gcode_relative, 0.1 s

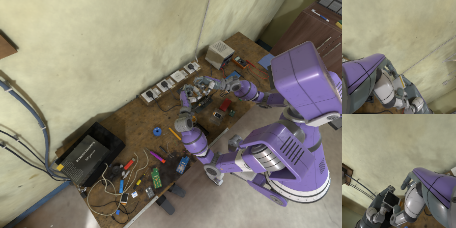R 510 91 913, 0 100 -5, 100 0 0, 28, tips 16 17 107, 16 77 108, 6 44 75, -10 40 66. L 508 105 927, 0 -100 -6, -100 0 0, 18, tips 16 -24 107, 17 -68 107, 6 -45 63, -10 -43 56. Camera 265 573 1618, 29 -34 -90, -66 -75 7

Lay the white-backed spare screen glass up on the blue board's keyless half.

T1 G91 G1 X-0.2 Y1.7 Z-0.1 A0.3 B0.0 C0.0 S27.9
T2 G91 G1 X0.4 Y0.0 Z0.0 A0.0 B0.0 C0.0 S2.3
